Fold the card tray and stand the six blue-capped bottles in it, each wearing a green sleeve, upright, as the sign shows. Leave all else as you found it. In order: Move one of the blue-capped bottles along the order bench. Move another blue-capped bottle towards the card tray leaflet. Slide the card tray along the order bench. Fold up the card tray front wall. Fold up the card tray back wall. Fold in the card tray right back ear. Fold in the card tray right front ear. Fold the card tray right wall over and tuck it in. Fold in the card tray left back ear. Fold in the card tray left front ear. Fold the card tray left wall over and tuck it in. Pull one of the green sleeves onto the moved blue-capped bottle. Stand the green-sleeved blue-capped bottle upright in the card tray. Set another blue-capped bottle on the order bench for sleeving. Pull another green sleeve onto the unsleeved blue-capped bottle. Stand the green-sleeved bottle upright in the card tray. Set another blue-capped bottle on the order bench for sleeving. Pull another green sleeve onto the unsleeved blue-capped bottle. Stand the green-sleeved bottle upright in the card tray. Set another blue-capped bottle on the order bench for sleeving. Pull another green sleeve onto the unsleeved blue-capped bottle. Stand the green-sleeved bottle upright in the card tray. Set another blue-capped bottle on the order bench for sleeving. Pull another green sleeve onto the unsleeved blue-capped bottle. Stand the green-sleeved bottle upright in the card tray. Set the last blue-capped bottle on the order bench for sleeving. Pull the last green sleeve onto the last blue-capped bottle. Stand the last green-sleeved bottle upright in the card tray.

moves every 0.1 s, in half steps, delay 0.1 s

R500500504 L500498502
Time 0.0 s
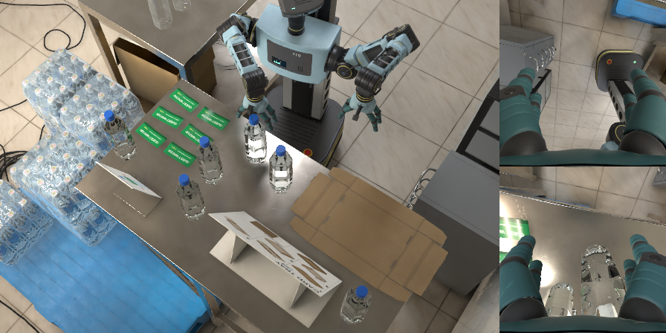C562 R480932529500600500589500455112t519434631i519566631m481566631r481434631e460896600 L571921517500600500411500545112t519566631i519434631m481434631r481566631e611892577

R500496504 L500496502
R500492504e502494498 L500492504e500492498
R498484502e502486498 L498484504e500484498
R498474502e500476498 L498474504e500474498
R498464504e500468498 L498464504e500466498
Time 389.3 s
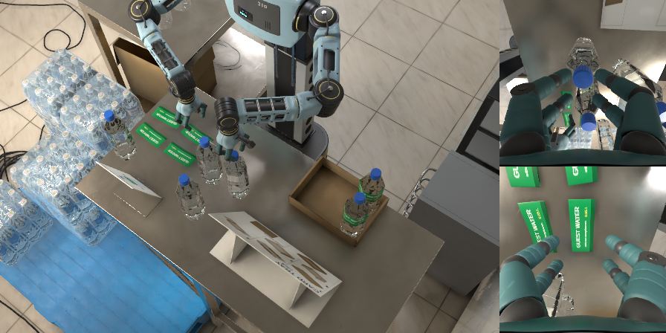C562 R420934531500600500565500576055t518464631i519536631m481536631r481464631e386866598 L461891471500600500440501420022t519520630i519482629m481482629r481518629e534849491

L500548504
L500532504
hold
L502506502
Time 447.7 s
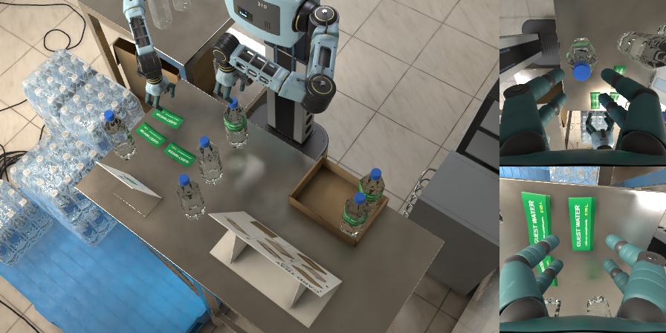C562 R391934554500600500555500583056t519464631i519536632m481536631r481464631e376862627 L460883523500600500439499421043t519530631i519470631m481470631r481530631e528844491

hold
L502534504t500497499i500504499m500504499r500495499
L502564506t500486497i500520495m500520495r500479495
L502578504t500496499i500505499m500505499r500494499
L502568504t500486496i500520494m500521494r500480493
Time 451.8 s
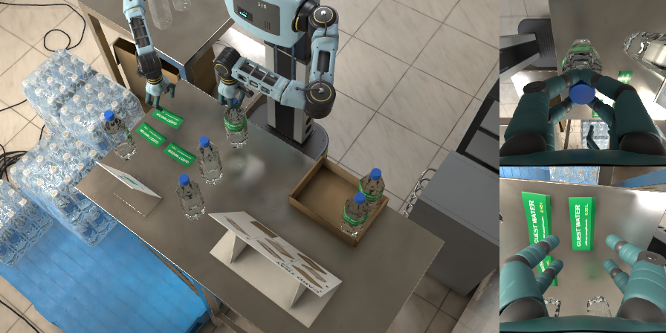C562 R391934553500600500555500583056t519464631i519536632m481536631r481464631e376862627 L460899523500600500439500421000t519503628i519492629m481489630r481509630e529852491

L504434502t499480487i500532476m500534476r500464474
L508430498t499477484i500535472m500536472r500462470
L514420490t498476483i500537469m500537470r500461468
L530422476m500537469r500461467e532450498
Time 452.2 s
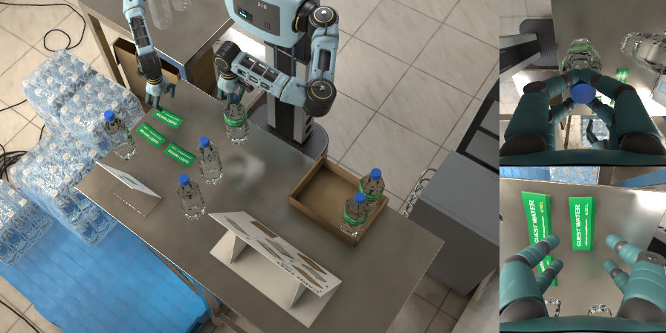C562 R391934553500600500555500583056t519464631i519536632m481536631r481464631e376862627 L461891523500600500439499421000t520503628i519492629m481492629r481508630e529848491

L546426460i500538468e552452498
L564438442e576460500
L578448430502500500500e594482502
L588460418e604490508
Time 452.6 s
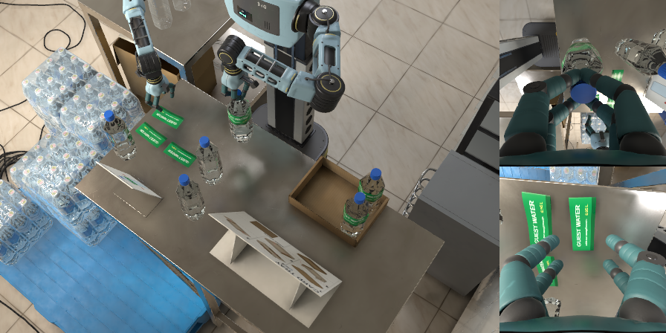C562 R391934553500600500555500583056t519464631i519536632m481536631r481464631e376862627 L466880518499600500439499421000t520502628i519492629m481493629r481508629e536842491

L596468412
L602478404
L608482402
L612488398
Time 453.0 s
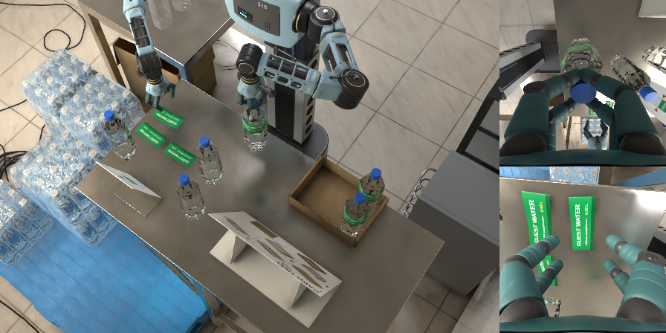C562 R391934553500600500555500583056t519464631i519536632m481536631r481464631e376862627 L482875503499600501439500421000t520502628i519492629m481493629r481508629e558842494

L614492396
L616496394
L616498394
L614500394500498498500
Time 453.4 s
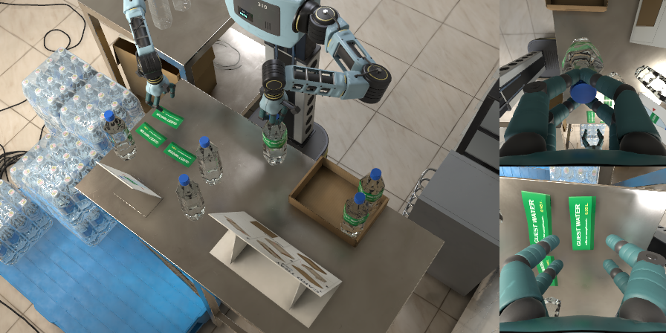C562 R391934553500600500555500583056t519464631i519536632m481536631r481464631e376862627 L497875488499600501439500421000t520502628i519492629m481493629r481508629e570843499

L612502396
L608504400
L606504404
L602504408
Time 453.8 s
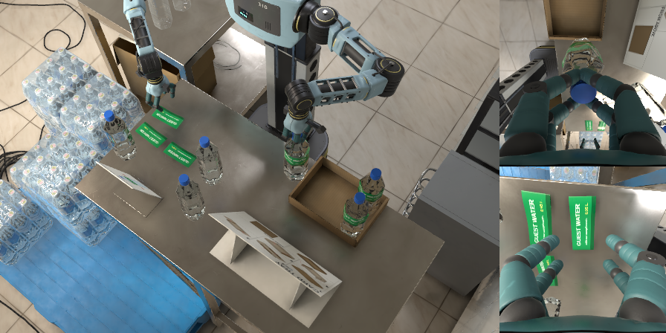C562 R391934553500600500555500583056t519464631i519536632m481536631r481464631e376862627 L516876470499600501439500421000t520502628i519492629m481493629r481508629e581845506

L596506412
L588506420
L582506426
L572508436
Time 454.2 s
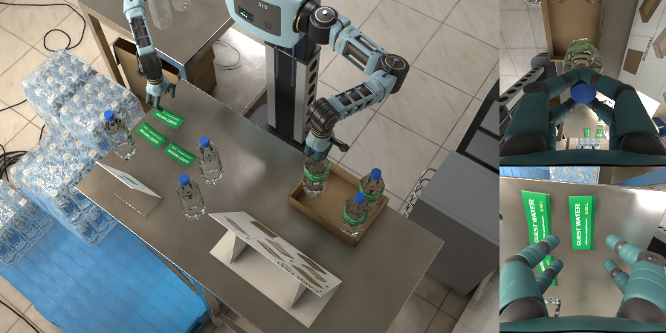C562 R392934553500600500555500583056t519464631i519536632m481536631r481464631e376862627 L530878457499600501439501421000t520502628i519492629m481493629r481508629e583845508

L562508446
L542506464
L524504482
L508516496
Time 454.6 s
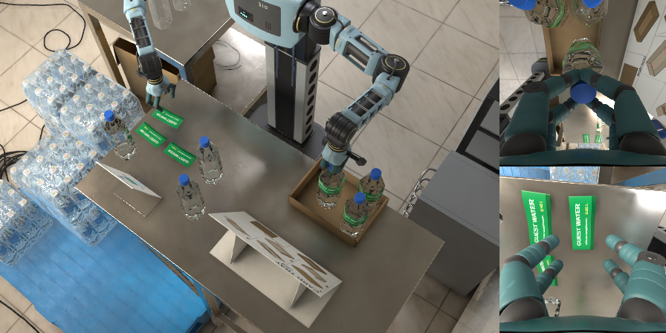C562 R392934553500600500555500583056t519464631i519536632m481536631r481464631e376862627 L540880448500600501439501420000t520502628i519492629m481493629r481508629e583845508

L502534502
L500552504
L500558504
L502552502
